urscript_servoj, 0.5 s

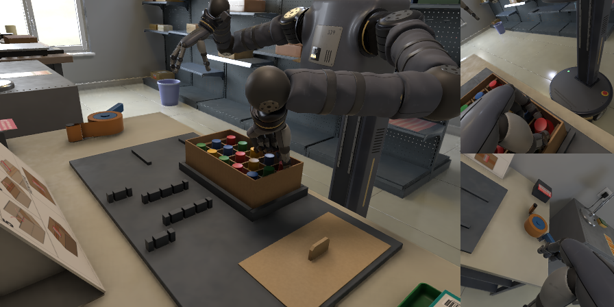R joints 55 58 -38 130 57 -98 54, 472 -246 191, 0 0 -100, 100 0 0, 96, tips 15 -12 123, 21 106 124, 4 106 125, -13 107 122, -28 104 102. L joints 66 56 -65 79 115 -104 -73, 454 322 86, -30 10 -95, 27 96 1, 11, tips 16 -28 125, 16 -63 126, 6 -45 62, -10 -42 56, -22 -42 51. Torso joints 632. Base. Camera 824 847 386, -38 -83 -41, -91 41 3
servoj([0.9669, 1.0172, -0.6555, 2.2776, 0.9990, -1.7118, 0.9343]) # right
rq_move(0) # right
set_thumb([0.015, -0.012, 0.123]) # right
set_index([0.021, 0.106, 0.124]) # right
set_middle([0.004, 0.106, 0.125]) # right
set_ring([-0.013, 0.107, 0.122]) # right
set_little([-0.028, 0.104, 0.102]) # right
servoj([1.1541, 0.9759, -1.1297, 1.3843, 2.0059, -1.8082, -1.2815]) # left
rq_move(226) # left
set_thumb([0.016, -0.028, 0.125]) # left
set_index([0.016, -0.063, 0.126]) # left
set_middle([0.006, -0.045, 0.062]) # left
set_ring([-0.010, -0.042, 0.056]) # left
set_little([-0.022, -0.042, 0.051]) # left
set_torso([0.632])
set_base([0.000, 0.000, 0.0000])

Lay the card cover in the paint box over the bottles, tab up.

servoj([0.9711, 1.0142, -0.6560, 2.2772, 1.0000, -1.7162, 0.9350]) # right
servoj([1.1942, 1.0305, -1.1062, 1.4122, 2.0322, -1.7931, -1.1814]) # left
rq_move(165) # left
set_thumb([0.015, -0.012, 0.125]) # left
set_index([0.016, -0.081, 0.126]) # left
set_middle([0.006, -0.045, 0.068]) # left
set_ring([-0.010, -0.040, 0.060]) # left
set_little([-0.021, -0.040, 0.054]) # left
set_base([0.000, 0.000, 0.0002])
